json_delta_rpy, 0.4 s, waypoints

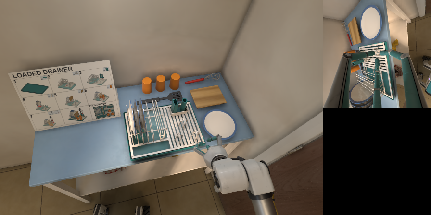R 417 -445 134, 64 -3 -77, -67 47 -57, 18, tips 0 -15 199, 13 8 199, -14 8 199. Base. Camera 100 -231 899, 54 -2 -84, 4 -100 5

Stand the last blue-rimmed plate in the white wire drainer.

{"arm": {"position": {"x": 34.0, "y": -95.7, "z": -89.5}, "rotation": {"roll": -20.1, "pitch": -10.9, "yaw": 14.8}, "thumb": {"thumb_x": 0.0, "thumb_y": 0.2, "thumb_z": 0.0}, "index": {"index_x": 0.1, "index_y": 0.0, "index_z": 0.0}, "middle": {"middle_x": -0.1, "middle_y": 0.0, "middle_z": 0.0}}, "base": {"forward": -0.2, "left": -0.1, "turn_left": 0.0}}
